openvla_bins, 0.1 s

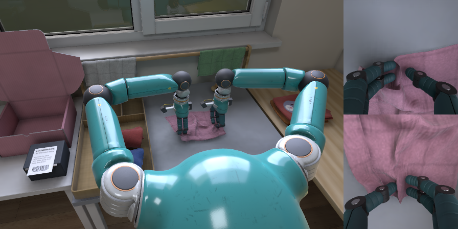R 198 39 1033, 0 73 68, -18 -67 72, 14, tips 0 -15 143, 12 16 145, -12 16 145. L 38 60 1009, 1 77 63, -16 -62 76, 16, tips 0 17 143, 12 -16 145, -12 -17 145. Base. Camera 721, 0 -76 -65

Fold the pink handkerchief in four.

128 128 128 128 128 128 24 128 129 128 128 128 128 128 128 128 128 128 128 128 128 128 21 128 127 128 128 128 128 128 128 128 128 128 128
